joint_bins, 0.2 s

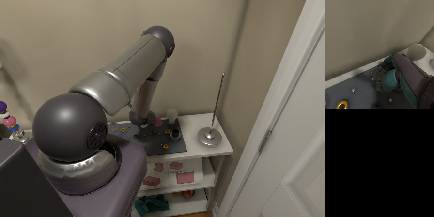R joints 6 86 17 91 9 -41 12, 579 108 36, 17 38 -91, 91 -41 0, 27, tips 15 16 125, 15 74 126, 6 43 73, -10 40 65, -21 39 59. Torso joints 855. Base. Camera -117 -219 765, 74 23 -64, 30 -95 0

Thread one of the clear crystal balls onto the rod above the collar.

128 108 129 145 140 129 127 31 128 133 127 129 124 127 128 128 128 128 128 127 128 128 127 128 128 128 128
